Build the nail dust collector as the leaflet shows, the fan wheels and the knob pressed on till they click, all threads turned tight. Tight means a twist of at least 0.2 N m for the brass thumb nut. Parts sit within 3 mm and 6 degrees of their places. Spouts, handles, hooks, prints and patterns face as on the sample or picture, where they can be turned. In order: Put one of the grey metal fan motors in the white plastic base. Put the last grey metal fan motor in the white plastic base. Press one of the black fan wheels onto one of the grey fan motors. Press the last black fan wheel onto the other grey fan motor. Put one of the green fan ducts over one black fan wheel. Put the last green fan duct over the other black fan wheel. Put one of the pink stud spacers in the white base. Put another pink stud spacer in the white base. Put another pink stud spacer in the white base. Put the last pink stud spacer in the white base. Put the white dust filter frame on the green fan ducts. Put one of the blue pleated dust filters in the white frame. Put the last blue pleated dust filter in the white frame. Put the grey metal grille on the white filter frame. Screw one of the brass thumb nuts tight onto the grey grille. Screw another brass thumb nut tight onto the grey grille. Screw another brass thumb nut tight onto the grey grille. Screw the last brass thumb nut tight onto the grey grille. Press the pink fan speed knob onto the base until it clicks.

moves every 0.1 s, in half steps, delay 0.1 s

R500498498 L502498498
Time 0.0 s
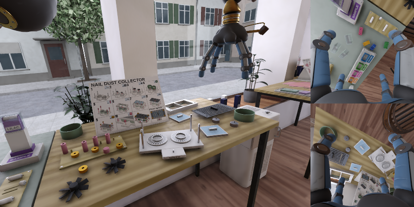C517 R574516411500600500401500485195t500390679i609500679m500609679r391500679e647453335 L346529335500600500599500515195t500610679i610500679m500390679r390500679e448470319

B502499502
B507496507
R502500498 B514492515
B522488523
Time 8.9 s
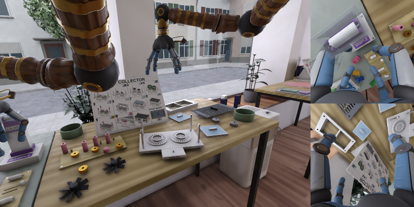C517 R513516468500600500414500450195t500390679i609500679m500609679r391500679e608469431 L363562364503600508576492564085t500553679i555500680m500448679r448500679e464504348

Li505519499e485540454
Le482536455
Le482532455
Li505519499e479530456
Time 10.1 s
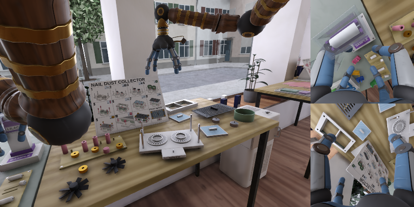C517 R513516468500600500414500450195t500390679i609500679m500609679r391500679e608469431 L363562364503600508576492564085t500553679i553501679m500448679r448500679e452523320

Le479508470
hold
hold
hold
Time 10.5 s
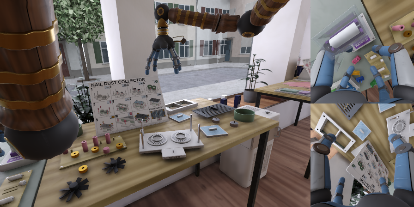C517 R513516468500600500414500450195t500390679i609500679m500609679r391500679e608469431 L363562364504600508576492564085t500553679i553501678m500448679r448500679e449525314

Li504517500
hold
L506494510502510501500
L504490511e488496496
L500486513503508504500e484496492
L497482514e484496492
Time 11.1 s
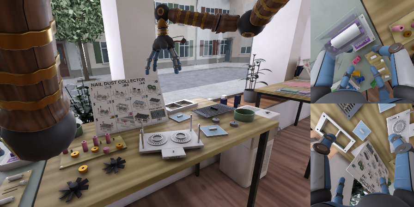C517 R513516468500600500414500450195t500390679i609500679m500609679r391500679e608469431 L362561365504600508577492564085t500553679i551501679m500448679r448500679e448525314

L496478516504508504500i507516500e481496493
L495478515504508504500e478496489
L494478517504506504500i508516500e476494486
L493478514504506504500i509515500e473494482
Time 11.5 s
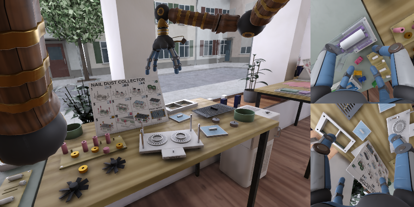C517 R513516468500600500414500450195t500390679i609500679m500609679r391500679e608469431 L360559367501600509577493563085t500553679i550501679m500448679r448500679e444525311

L494480513504506504500e472496480
L496486509503504504500e473498478
L497488505504502502500i503511499e472498475
L499490502e473496473
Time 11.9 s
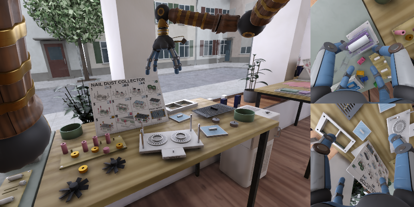C517 R513516468500600500414500450195t500390679i609500679m500609679r391500679e608469431 L358556369499599510577494563085t500553679i556506680m500448679r448500679e439525307

Li501509499e474496471
L504498497i499508499e475498470
L507504495501502498500e475498470
L510508494i497507499e477498471
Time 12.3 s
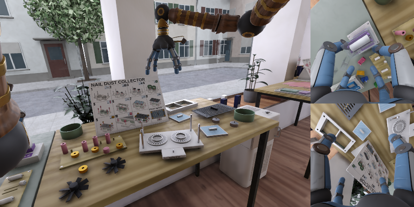C517 R513516468500600500414500450195t500390679i609500679m500609679r391500679e608469431 L358556369499599511577494563085t500553679i558507679m500448679r448500679e434525300

L512512490499502497500i495506499e481498471
L514516489497502496500i493505498e482498473
L515516487498502495500i492504498e483498476
L516516486498502495500i491503498e487498478
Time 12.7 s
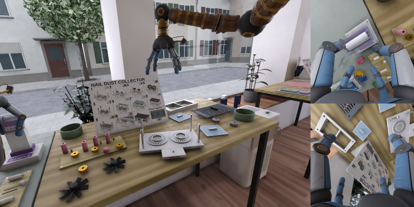C517 R513516468500600500414500450195t500390679i609500679m500609679r391500679e608469431 L359558367499599510576494564085t500553679i559506679m500448679r448500679e430525293

L517516488496502494500i489503499e487496480
L516514490i489502499e487496485
L513512491497504496500i489502499e490498488
L511508492i491503498e492496494
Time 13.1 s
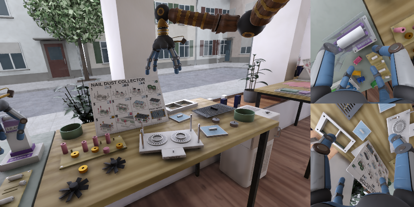C517 R513516468500600500414500450195t500390679i609500679m500609679r391500679e608469431 L361561365502600509576493565085t500553679i555502679m500448679r448500679e429525288

L507502495
Li497503499
hold
Li499503500
Li500503501
R504500497t500503500i498500500m500498500r502500500 L505498498498504499500t500496500i498501501m500504500r504500500
R516508495500502500500t500508500i492500500m500492500r508500500e513490502 L521496497498518499500t500490500i493500501m500509500r509500500
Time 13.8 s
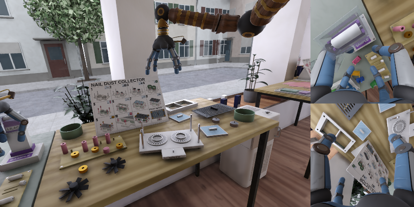C517 R513516468500600500414500450195t500390679i609500679m500609679r391500679e608469431 L362562365503600508576492565085t500553679i549501678m500448679r448500679e429525287

R532516494500504500500t500512500i488500500m500488500r512500500e533480501 L538494496497530501500t500487499i488500500m500513499r513500499
R544520493500504500500t500510500i489500500m500489500r511500500e547472499 L555494496497534501500t500487500m500513500r513500500
R551524492499504502500t500508500i489500500m500489500r511500500e549478495 L572494504496538503500t500487500i487508500m500513500r513500500e510510485
R557528493499504502500t500505500i489500500m500489500r511500500e546498489 L578494510496540504500t500488500i488509500m500512500r512500500e492500467
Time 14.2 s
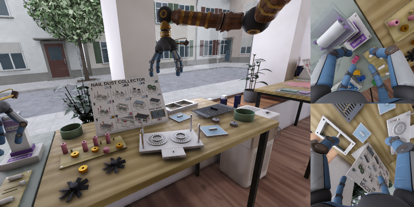C517 R517520467501600500413501451176t500402679i598500679m500598679r402500679e615465431 L367561363505600508584491554061t500539679i540491679m500459679r459500679e430527285

R562532493499504502500t500505500i489500500m500489500r511500500 L570492499496536504500t500494498i491502497m500509497r509500497e473492451
R562536488500504500500t500506500i489500500m500489500r511500500 L574494494496536503500t500499500i498501500m500502500r502500500e471490450
R568538484500506500500t500507500i489500500m500489500r511500500 L582496492497536501500t500499500i497500500m500503500r503500500e474490454
R576542482500506500500t500508500i489500500m500489500r511500500 L591494491498540499500t500489496i486500494m500514494r514500494e474486458
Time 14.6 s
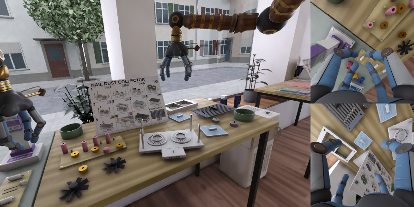C517 R532527465500600500411500454155t500410679i584500679m500585679r415500679e628468426 L385560365503600504596496529039t500529678i530500677m500471678r471500678e429527276

R584548479500506500500t500509500i489500500m500489500r511500500 L600492491496544498500t500499500i500500501m500500501r500500501e475486465
R588550472498506499500t500509500i489500500m500489500r511500500 L606492492497546501500t500499499i498500499m500502499r502500499e468480471
R586550467499506497500t500509500i488500500m500488500r512500500 L607492495497546501500t500505502i506500503m500494503r494500503e452466472
R580550464501508498500t500509500i488500500m500488500r512500500 L606492494497546501500e435452479
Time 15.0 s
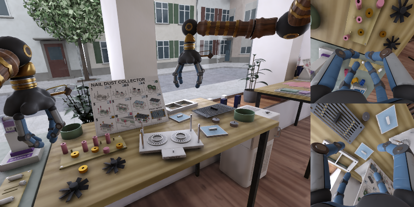C517 R546536462499600500409499458134t500419679i573500679m500573679r427500679e643475416 L403559364502600502600498502029t500525677i525500677m500476677r476500677e424525267

R578550460500508500500t500509500i488500500m500488500r512500500 L602492493497544501500i502500502e427442490
R579548459500506500500t500511500i487500500m500487500r513500500 L591494492498542499500t500500501m500499501r499500501e429440503
R579548457498506499500t500512500i487500500m500487500r513500500 L575496493499534497500e440444513
R578546451499506497500t500512500i487500500m500487500r513500500 L550496494499520497500e459460515
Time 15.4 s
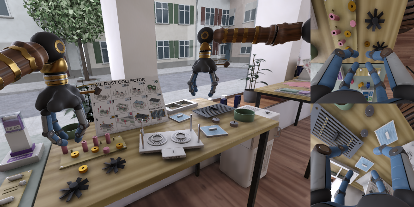C517 R567549453499600500407499463105t500432679i557500679m500557679r443500679e658481401 L428557363499600500594501466036t500528678i528500679m500472679r472500679e410514264

R578542447501506498500t500513500i487500500m500487500r513500500 L529496496499510497500e477476511
R574540441500506500500t500513500i487500500m500487500r513500500 L511498496e490490506
R571538437500506500500t500513499i494500499m500494499r506500499
R570540436498506499500t500513499i495500499m500495499r505500499
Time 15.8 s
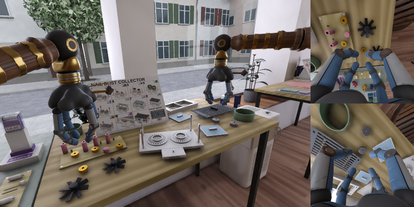C517 R584559442499600500405500468073t500449679i541500680m500541679r459500679e671485383 L436557363499600499590500456036t500528679i528500679m500472679r472500679e404508266

R563544444498506499500t500502499i496500499m500496499r504500499e539496435
R545554460498506499500t500507497i484500494m500484494r516500494e531474469
R526554475500506500500t500502500i499500500m500499500r501500500e518462504
R513542487e509468518
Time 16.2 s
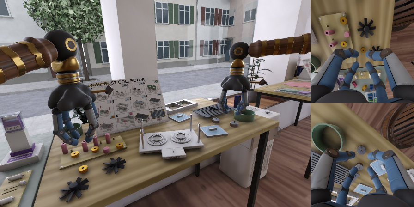C517 R597569430499600500404499472055t500458678i533500677m500533677r467500677e680484369 L436557363500600499590500456036t500527679i528500679m500472679r472500679e404508266

R505524494t500501502m500507503r493500503e503480517
R501508498t500503501e496494512
Rt500507497i488500495m500488495r512500495
Rt500501500i501500500m500501500r499500500
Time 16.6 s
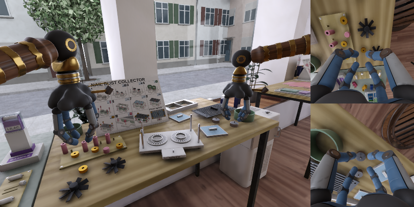C517 R599576429500600500404500473054t500462679i535500678m500535679r465500679e682479371 L436557363500600499590500456036t500527679i528500679m500472679r472500679e404508266

Rt500500501i503500501
hold
R499498497
R500496496
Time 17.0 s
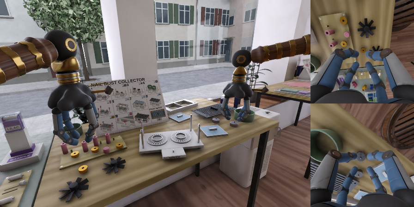C517 R599576429500600500404500473051t500464679i535500678m500535678r465500678e682479371 L436557363500600499590500456036t500527679i528500679m500472679r472500679e404508266

L500498496
hold
R499498497
L499500497
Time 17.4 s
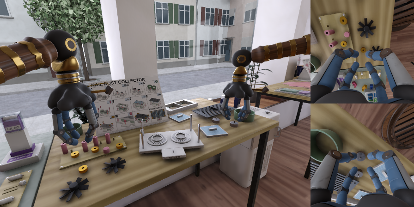C517 R599576429499600500404499473052t500464679i536500678m500536678r464500678e682479371 L436557363500600499590500456036t500527679i528500679m500472679r472500679e404508266

hold
R503506499
R506518501499502497500
R507530504
R505538503t500502500
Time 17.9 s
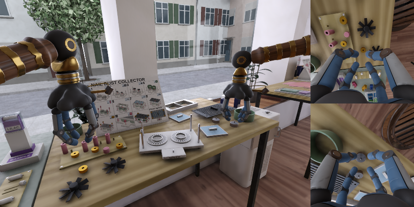C517 R599577429500600500404500474052t500464679i536500678m500536678r464500678e681480371 L436557363500600499590500456036t500527679i528500679m500472679r472500679e404508266

R504534500t500506500i496500501m500496501r504500501
R501524498
R501512498t500506500i495500500m500495500r505500500
Rt500506500i494500500m500494500r506500500
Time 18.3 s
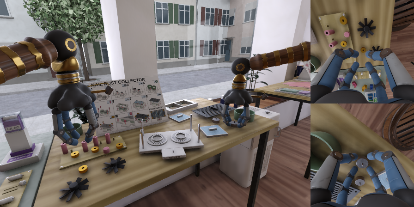C517 R600585430501600499403500474045t500469679i534500679m500534679r466500679e680483371 L436557363500600499590500456036t500527679i528500679m500472679r472500679e404508266

R499498497t500506500i494500500m500494500r506500500
Rt500506500i494500500m500494500r506500500
Rt500501499i494500499m500499499r506500499
Rt500503498i497500498m500496498r504500498
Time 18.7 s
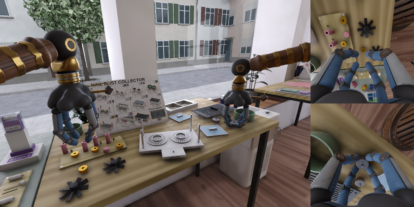C517 R600586430501600500403500474035t500474680i528500680m500529680r472500680e680483371 L436557363500600499590500456036t500527679i528500679m500472679r472500679e404508266

R499498497500502500500t500507497i492500496m500490496r508500496
Rt500510496i488500494m500485494r513500494
Rt500511495i486500493m500484493r515500493
R499490497
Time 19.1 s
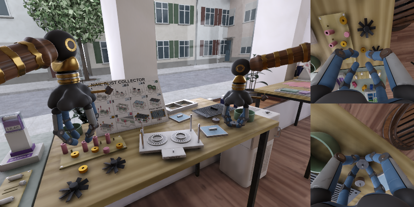C517 R600586430501600499403500475033t500475679i526500679m500528680r473500679e680483371 L436557363500600499590500456036t500527679i528500679m500472679r472500679e404508266

R499480497r514500493
R494464495
R485450486
R464450469
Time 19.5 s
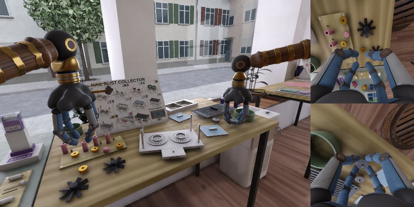C517 R599580429501600500403500475033t500476679i526500679m500528679r473500679e680481371 L436557363500600499590500456036t500527679i528500679m500472679r472500679e404508266

R440460450
R426470439
R423476435
R421478439
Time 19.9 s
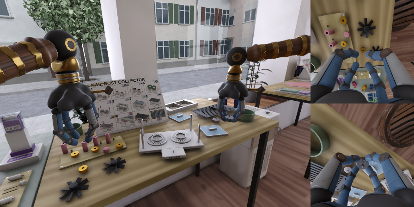C517 R588573420500600500403500475033t500476679i526500679m500528679r474500679e679482373 L436557363500600499590500456036t500527679i528500679m500472679r472500679e404508266

R418476444e453540532
R414472453
R410468460
R409466464
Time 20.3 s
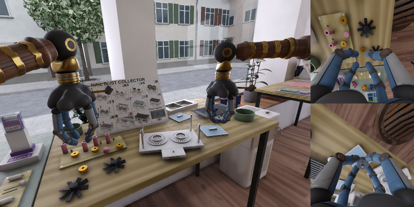C517 R568567407501600500403501475033t500476679i526500679m500528679r474500679e670490380 L436557362500600499590500456036t500527679i528500679m500472679r472500679e404508266

R408468465
R406474469
R403484474e403546543
R402496482
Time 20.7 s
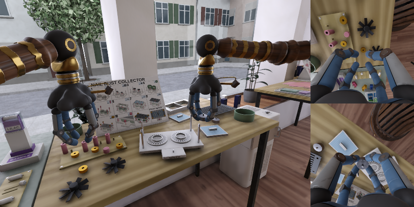C517 R550561401501600500403501475033t500476679i526500679m500528679r474500679e653498392 L435557363500600499590500456036t500527679i528500679m500472679r472500679e404508266

R401508489
R416524494e417512541
R437538496e441492542
R465536498e468492524
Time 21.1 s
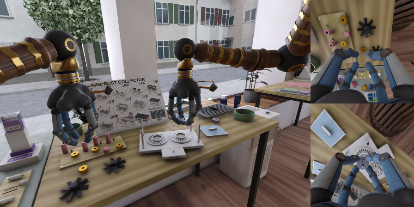C517 R528564399502600499403501475033t500476679i526500679m500528679r474500679e632505400 L435557362500600499590500456036t500527679i528500679m500472679r472500679e404508266

R487528498
R500516500
hold
hold
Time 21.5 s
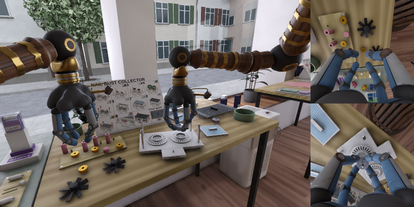C517 R524570399501600499403501475033t500476679i526500679m500528679r474500679e627505403 L435557362500600499590500456036t500527679i528500679m500472679r472500679e404508266

Ri487501494m499484492r514499493
R501500498
R503508499502500501500
R504522497
R504530497501500503500 L501498498
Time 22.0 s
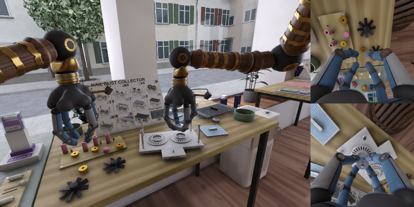C517 R524571399501600500403500475033t500476679i526500679m500528679r473500679e628505403 L435557362500600499590500456036t500527679i528500679m500472679r472500679e404508266

R503530499
R503524499
R503516499
hold
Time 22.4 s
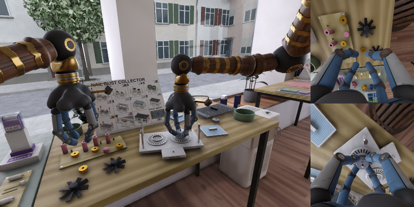C517 R525577399500600500403500475033t500476679i526500679m500528679r473500679e629506401 L435557362500600499590500456036t500527679i528500679m500472679r472500679e404508266

R501502498
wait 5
R503498499
hold
hold
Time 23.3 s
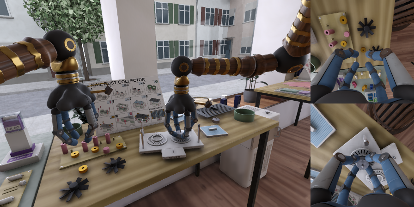C517 R525578399499600500403499475033t500476679i526500679m500528679r473500679e629506400 L435557362500600499590500456036t500527679i528500679m500472679r472500679e404508266

R501500498t500509496i488500495m500486494r513500494
R501500498500498500500t500504498i495500498m500494497r506500497
Rt500499500i501500500m500501500r499500500
Rt500499500
Rt500498500i502500500m500501500r499500500
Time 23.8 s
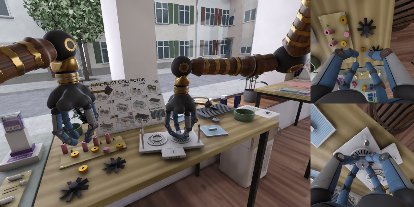C517 R525579399499600500403499474036t500474680i528500679m500530680r472500679e629506401 L435557362500600499590500456036t500527679i528500679m500472679r472500679e404508266

Rt500498500i502500500m500502500r498500500
Rt500496500i504500500m500504500r496500500
Rt500492499i507500499m500507499r493500499
Ri505500499m500504499r495500499
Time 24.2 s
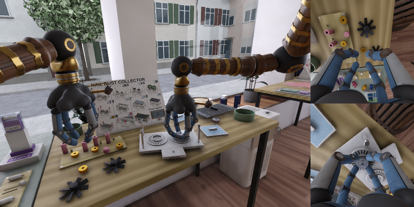C517 R525578399499600500403499474042t500471680i530500679m500532680r469500679e629506401 L435557362500600499590500456036t500527679i528500679m500472679r472500679e404508266

Ri503500500r497500500
Rt500499500
R501488498m500499500
R501472498
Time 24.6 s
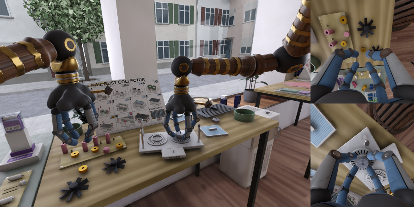C517 R525578399499600500403500474051t500465679i535500679m500535679r465500679e629506401 L435557362500600499590500456036t500527679i528500679m500472679r472500679e404508266

R501450498
R504432500
R515420510
R533418523500502500500t500499500i501500500m500501500r499500500
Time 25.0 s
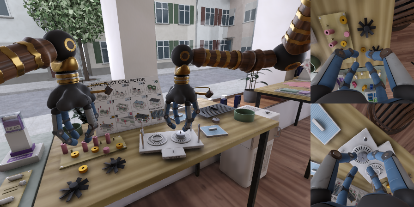C517 R525568399499600500403499474050t500465679i535500679m500535679r465500679e629504403 L435557362500600499590500456036t500527679i528500679m500472679r472500679e404508266

R557444542500510500500e553438524
R578476559501518498500e572436511
R589496569498524499500e579460481
R590504567498528499500
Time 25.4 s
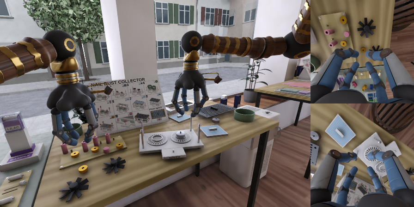C517 R538557409500600501401500483051t500464679i535500679m500535679r464500679e640493406 L435557362500600499590500456036t500527679i528500679m500472679r472500679e404508266

R588512566500528500500
R584522564500528500500
R583530561501528498500
R582536561501528498500
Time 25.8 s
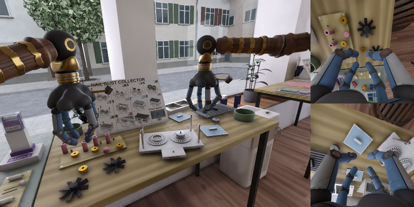C517 R557560424499600500400499505052t500464679i536500679m500535679r464500679e656490396 L435557362500600499590500456036t500527679i528500679m500472679r472500679e404508266

R582538561501528498500
R580538560501528498500
R570538553501526498500
R556538544503522499500
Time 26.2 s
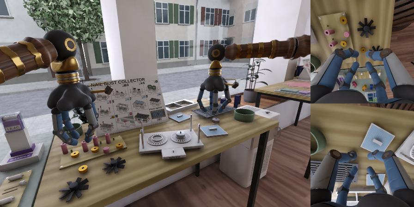C517 R573568436500600499403500523052t500464679i536500679m500535679r464500679e664491387 L435557363500600499590500456036t500527679i528500679m500472679r472500679e404508266

R536532527503514499500
R515524510500506500500
R504512500500502500500
hold
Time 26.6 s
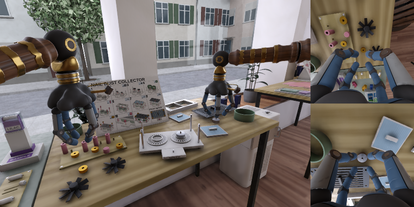C517 R582576443500600499406500535052t500464679i536500679m500535679r464500679e666493383 L435557363500600499590500456036t500527679i528500679m500472679r472500679e404508266

hold
hold
hold
R499496497
R496496498
